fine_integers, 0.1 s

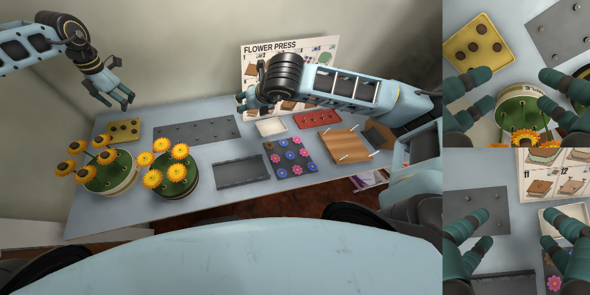R 487 -170 183, 55 -1 -84, -2 -100 0, 58, tips 19 -37 131, 19 37 131, -19 37 131, -19 -37 131. L 559 282 175, -1 0 -100, -48 -87 1, 43, tips 19 28 113, 19 -31 116, -19 -31 116, -19 31 116. Base. Camera 120 -10 550, 50 -7 -86, -14 -99 0
48718,-16961,18321,30065,-239,8993,5788,1860,-3696,13122,1857,3712,13121,-1857,3711,13139,-1857,-3688,13124,55928,28192,17524,30368,-7851,-112,4324,1857,2841,11321,1857,-3103,11617,-1857,-3103,11617,-1857,3104,11616,0,0,0

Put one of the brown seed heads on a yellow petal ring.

48745,-17060,18235,30055,-258,8973,5758,1860,-3708,13150,1857,3733,13156,-1857,3745,13174,-1857,-3723,13157,56686,30435,11754,29344,-11115,1,3022,1857,2327,10903,1857,-2203,10917,-1857,-2203,10917,-1857,2204,10916,-2,-6,-3
